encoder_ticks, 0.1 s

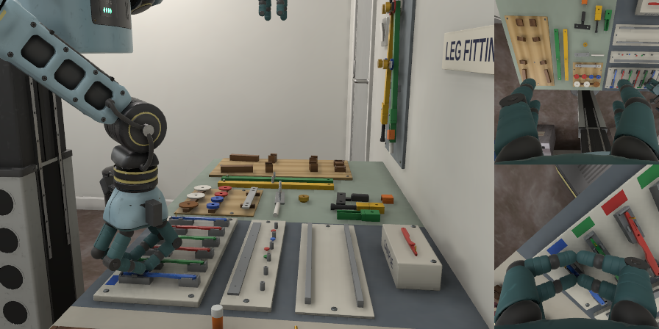R joints 42 83 -91 117 63 -52 -10, 271 -348 9, -7 5 -100, 62 79 0, 0, tips 19 -7 108, 19 7 108, -19 8 109, -19 -7 109. L joints 114 39 -92 102 -69 99 -25, 434 125 409, 0 0 -100, 0 -100 0, 112, tips 19 66 131, 19 -66 131, -19 -66 131, -19 66 131. Torso joints 800. Base. Camera 515 -957 316, -13 97 -23, 99 13 -1
2523,2997,1011,3383,2766,1461,1936,0,19,-7,108,19,7,108,-19,8,109,-19,-7,109,3347,2487,1005,3211,1268,3174,1764,112,19,66,131,19,-66,131,-19,-66,131,-19,66,131,800,0,0,2048

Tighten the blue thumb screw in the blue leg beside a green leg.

2504,2995,1030,3382,2764,1483,2227,0,19,-8,108,19,8,108,-19,7,108,-19,-6,108,3347,2487,1005,3211,1268,3174,1764,112,19,66,131,19,-66,131,-19,-66,131,-19,66,131,800,0,0,2048
